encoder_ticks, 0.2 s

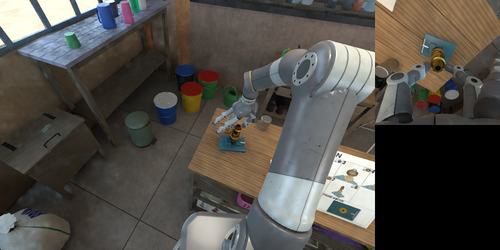R joints 20 35 17 99 -28 55 -116, 619 -65 1022, 0 0 -100, -25 97 0, 33, tips 0 -29 175, 30 124 157, 0 27 178, -30 124 158. Torso joints 859. Base. Head 4 50. Camera 17 162 1724, 64 4 -77, 7 -100 0
2275,2451,2243,3179,1732,2672,732,33,0,-29,175,30,124,157,0,27,178,-30,124,158,859,0,0,2048,2094,2618

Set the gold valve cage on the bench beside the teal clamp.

2275,2448,2244,3182,1732,2672,732,16,0,-18,175,30,125,157,0,16,178,-30,124,158,859,0,0,2048,2094,2617
